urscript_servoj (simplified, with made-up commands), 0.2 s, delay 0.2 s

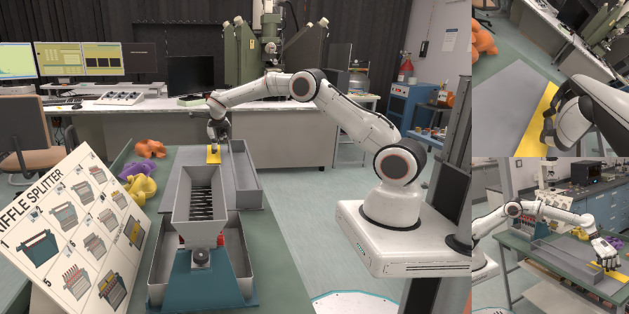R joints 42 52 58 -51 56 50, 606 -608 29, -1 -1 -100, 3 -100 1, 16, tips 24 40 155, 24 93 157, 9 62 106, -14 57 94, -30 56 85. Torso joints 436. Base. Camera 562 785 509, -4 -94 -35, -100 4 1
servoj([0.7364, 0.9092, 1.0083, -0.8955, 0.9834, 0.8769])
rq_move(224)
set_thumb([0.024, 0.040, 0.155])
set_index([0.024, 0.093, 0.157])
set_middle([0.009, 0.062, 0.106])
set_ring([-0.014, 0.057, 0.094])
set_little([-0.030, 0.056, 0.085])
set_torso([0.436])
set_base([0.000, 0.000, 0.0000])

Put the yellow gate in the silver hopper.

servoj([0.7369, 0.9074, 1.0113, -0.8965, 0.9807, 0.8796])
rq_move(240)
set_thumb([0.024, 0.046, 0.155])
set_index([0.024, 0.088, 0.157])
set_middle([0.009, 0.062, 0.105])
